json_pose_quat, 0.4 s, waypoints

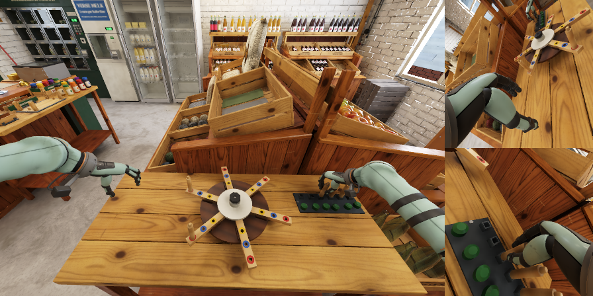R 555 -402 884, 0 0 -100, 94 34 0, 11, tips 14 28 105, 17 53 106, 3 52 106. L 452 303 1012, 0 0 -100, -63 77 0, 58, tips 13 -3 105, 18 -75 105, 3 -75 105. Base. Head 1 32. Camera 133 1 1413, 79 1 -61, 1 -100 0
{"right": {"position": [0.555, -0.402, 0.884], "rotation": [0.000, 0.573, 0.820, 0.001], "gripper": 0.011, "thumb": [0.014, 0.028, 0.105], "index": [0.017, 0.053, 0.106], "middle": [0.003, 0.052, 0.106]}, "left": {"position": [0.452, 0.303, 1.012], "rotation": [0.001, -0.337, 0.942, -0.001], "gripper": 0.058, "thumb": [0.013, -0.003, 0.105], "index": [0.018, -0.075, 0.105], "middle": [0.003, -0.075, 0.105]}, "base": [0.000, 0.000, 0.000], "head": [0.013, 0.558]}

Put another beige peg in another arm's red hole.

{"right": {"gripper": 0.000, "thumb": [0.013, 0.038, 0.102], "index": [0.018, 0.044, 0.104], "middle": [0.003, 0.044, 0.103]}, "left": {"gripper": 0.059, "thumb": [0.013, -0.004, 0.105], "index": [0.017, -0.075, 0.105], "middle": [0.003, -0.074, 0.106]}}
